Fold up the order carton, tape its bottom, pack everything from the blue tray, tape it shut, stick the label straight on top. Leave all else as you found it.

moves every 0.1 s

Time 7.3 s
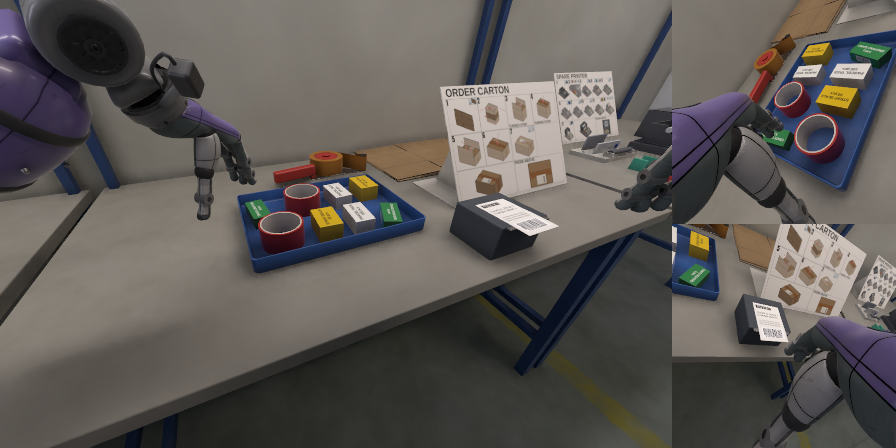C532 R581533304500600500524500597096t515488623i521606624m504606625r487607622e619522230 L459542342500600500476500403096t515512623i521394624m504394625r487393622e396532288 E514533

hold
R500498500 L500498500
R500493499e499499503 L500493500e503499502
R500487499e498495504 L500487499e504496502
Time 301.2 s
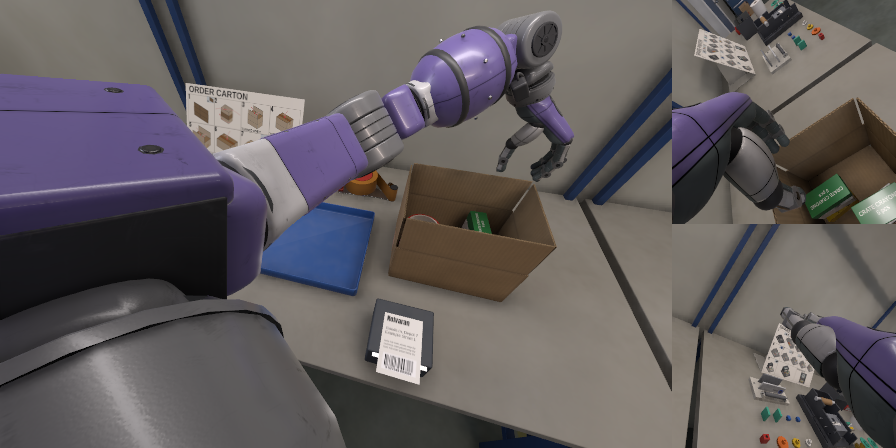C547 R644566230533587537557450565030t555604574i526644597m504653602r482647595e578518134 L591577357494600502404493527051t515486624i521420625m504421625r488420622e508547334 E551548

B500500501
B501499507
B503497518
B506495531
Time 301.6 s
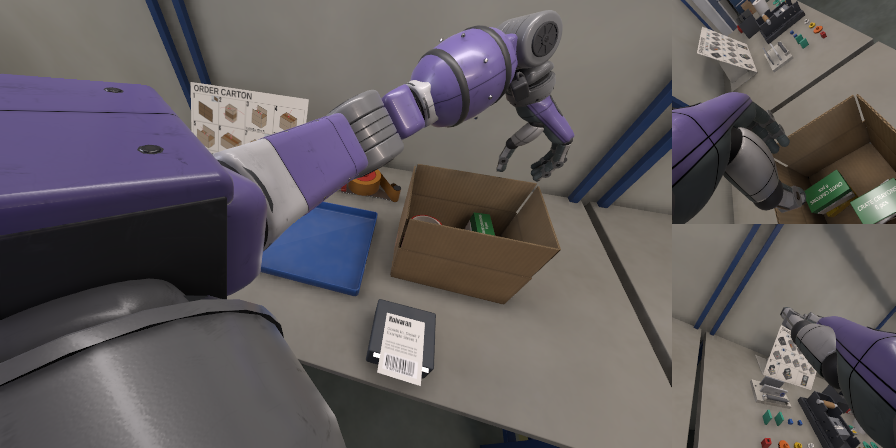C547 R645566230533587537557450565030t555604574i526644597m504653602r482647595e578518134 L591577357494600502404493527051t515486624i521420625m504421625r488420622e509546334 E551548

B508494544
B509493555
B511492563
B512490570
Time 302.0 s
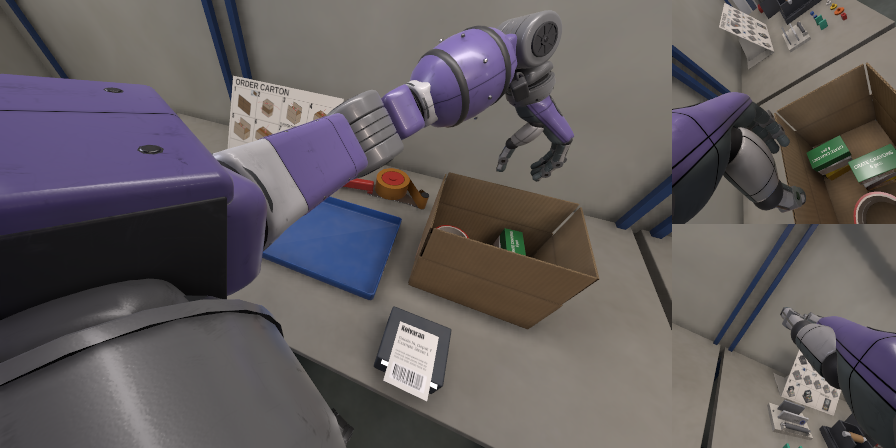C547 R644566230533587537557450565030t555604574i526644597m504653602r482647595e578518134 L591577357494600502404493527051t515486624i521420625m504421625r488420622e508547334 E551548

B513490575
B513490575
B513490576
B513490574
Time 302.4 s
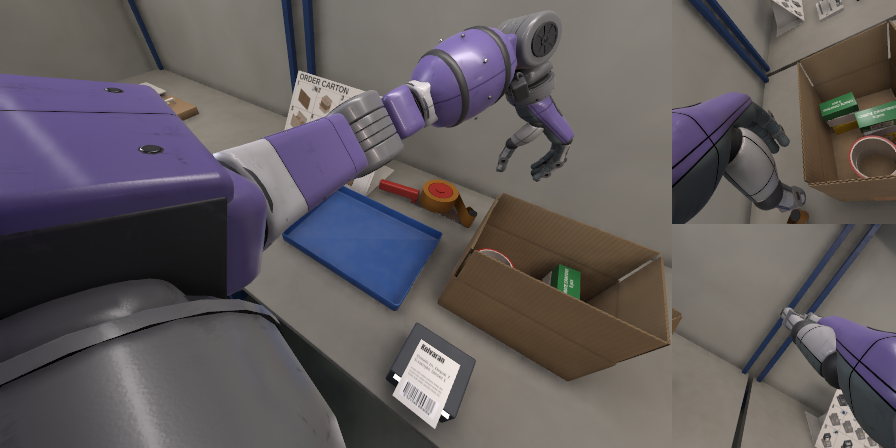C547 R644566230533587537557450565030t555604574i526644597m504653602r482647595e578518134 L591577357494600502404493527051t515486624i521420625m504421625r488420622e508547334 E551548

B512491567
B510492560
B508494549
B506495538
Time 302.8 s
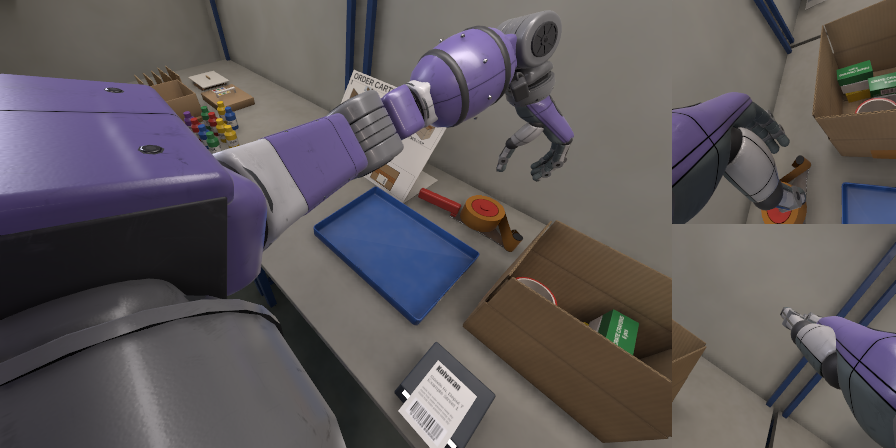C547 R644566230533587537558450565030t555604574i526644597m504653602r482647595e578518134 L591577357494600502404493527051t515486624i521420625m504421625r488420622e508547334 E551548

B504496526
B502498514
hold
hold
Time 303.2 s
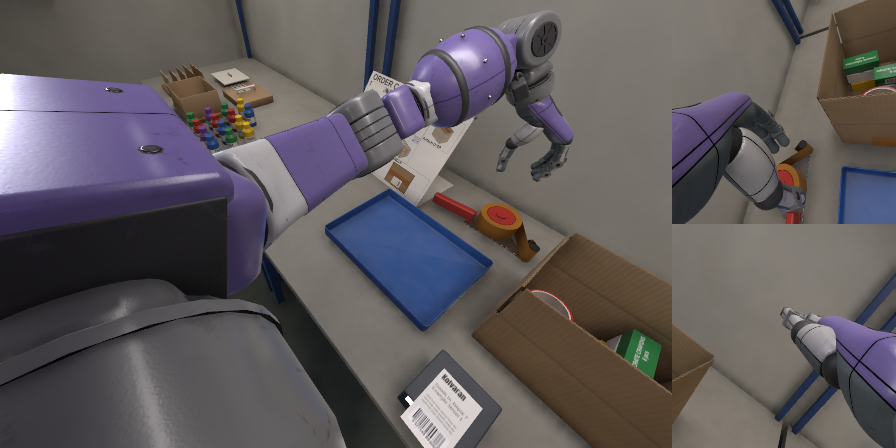C547 R644566230533587537557450565030t555604574i526644597m504653602r482647595e578518134 L591577357494600502404493527051t515486624i521420625m504421625r488420622e508547334 E551548

hold
hold
hold
E498500
E482499
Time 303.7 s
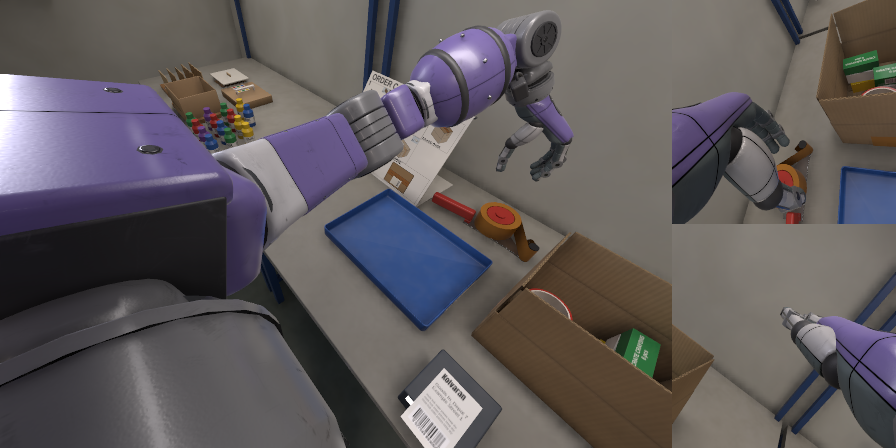C547 R644566231533587538557450565030t555604574i526644597m504653602r482647595e579518134 L590577357494600502404493527051t515486624i521420625m504421625r488420622e508547334 E550548

E455498
E421496
E390495
E367495
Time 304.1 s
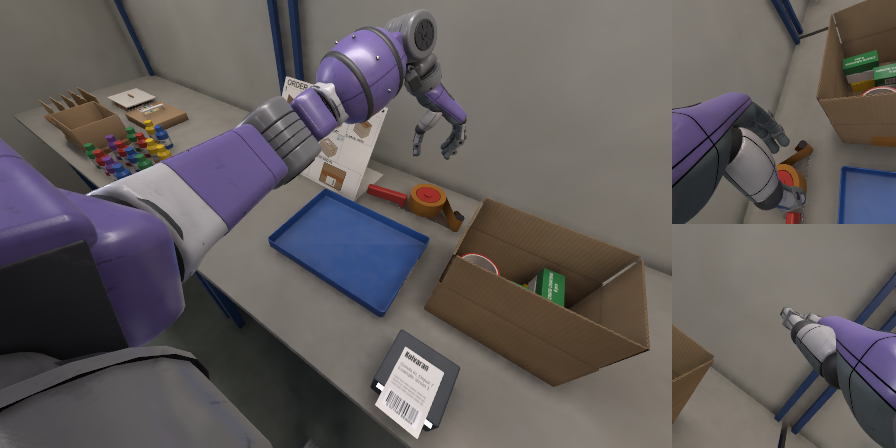C546 R636566279518587547532450581030t555604574i526644597m504653602r482647595e607518166 L542578380493600500400493493051t515486624i521420625m504421625r488420622e473547331 E531547

E356495
E356494
E369495
E393495
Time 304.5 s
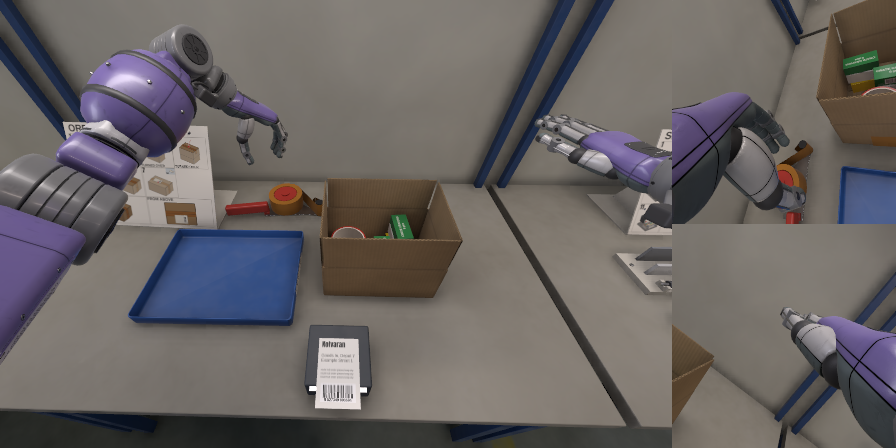C545 R586567348489587549481450584030t555604574i526644597m504653602r482647595e625518238 L451578379495600496422493438051t515486624i521420625m504421625r488420622e422547298 E497546

E428497
hold
hold
hold
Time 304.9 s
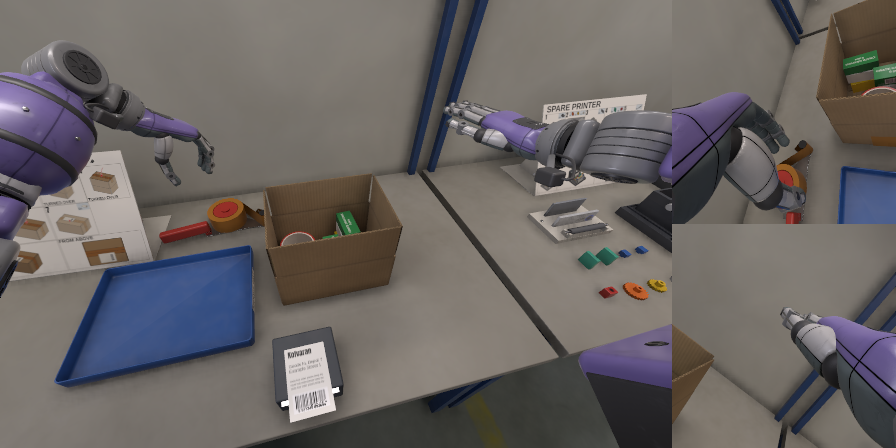C545 R562567362480587546466450580030t555604574i526644597m504653602r482647595e621519261 L425578367496600495434493425051t515486624i521420625m504421625r488420622e411547283 E486545

hold
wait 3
Lt505498500i500496500m500499500
Lt530482498i501481498m499487502r500496500
Lt550460486i503459489m499462499r499480500
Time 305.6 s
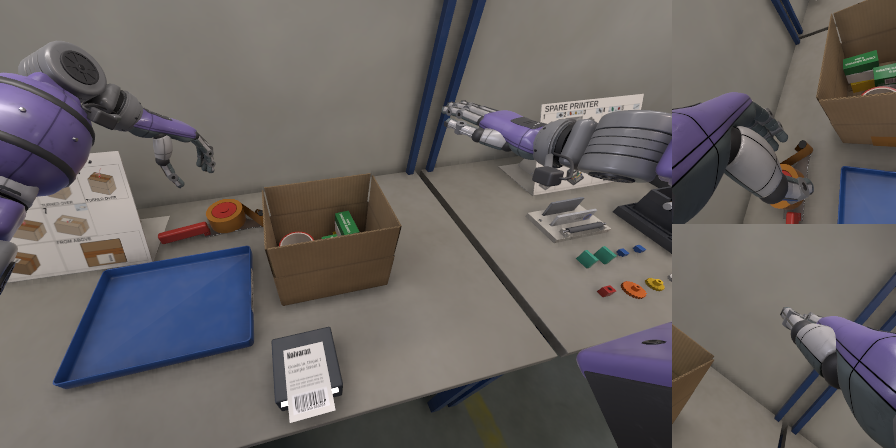C545 R562567362480587546465450579030t555604574i526644597m504653602r482647595e621519261 L424578367496600495435493425052t535477625i521407625m504412627r487417622e410547282 E486545

Lt547441469i505450478m500442487r497459493
Lt518434456i504462478m501446477r495446478
Lt488447463m501467479r497465482
Lt486472479i501491491r498484489
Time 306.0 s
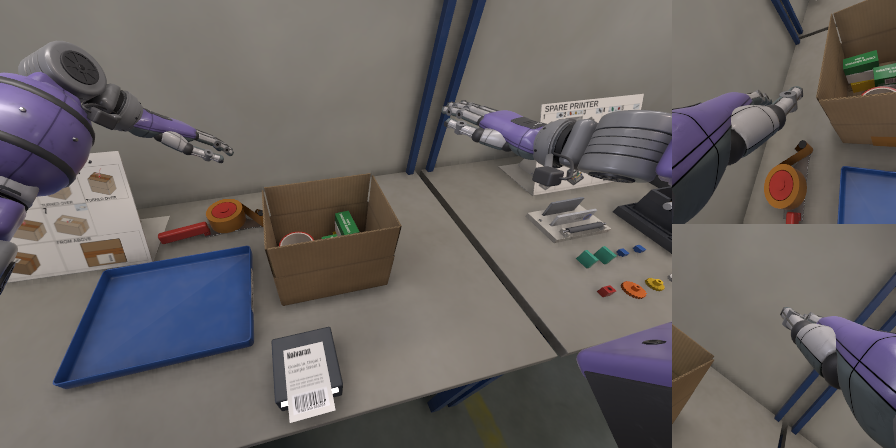C545 R562567362480587546465450579030t555604574i526644597m504653602r482647595e621519261 L424578367496600495435493425032t563402578i526361601m504350605r483362605e410547282 E486545

Lt493490492i501495495m500495495r499492492
Lt495496497
Rt504498501i500499501 Lt495498500r500496495
Rt524479509i499496504m500497502
